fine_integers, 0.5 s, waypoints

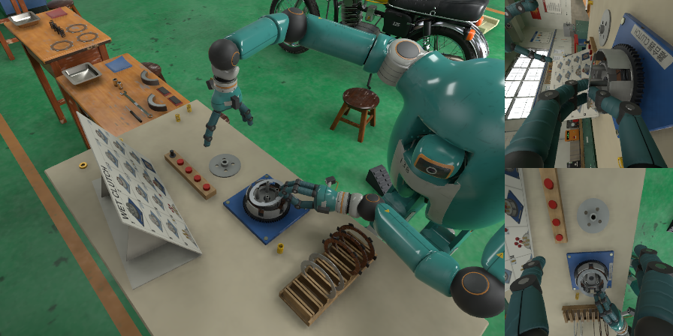R 524 -378 203, -1 -1 -100, -98 -19 1, 126, tips 0 -75 146, 12 74 147, -12 74 147. L 455 -178 88, 63 -76 -16, -11 12 -99, 0, tips 0 6 145, 12 -6 147, -12 -6 146. Base. Camera 863 310 848, -36 -59 -72, -86 51 1
52409,-37752,20267,24095,-19890,-33,12610,0,-7490,14558,1152,7366,14673,-1151,7365,14673,45539,-17784,8800,-7190,19820,-16872,0,0,614,14459,1151,-584,14655,-1151,-613,14592,0,0,0

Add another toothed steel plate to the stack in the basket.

52421,-37757,20242,24093,-19889,-36,12610,0,-7487,14559,1151,7360,14675,-1152,7360,14675,45582,-17772,9094,-7196,19817,-16878,149,0,1036,14472,1151,-955,14685,-1152,-988,14610,1,-16,0
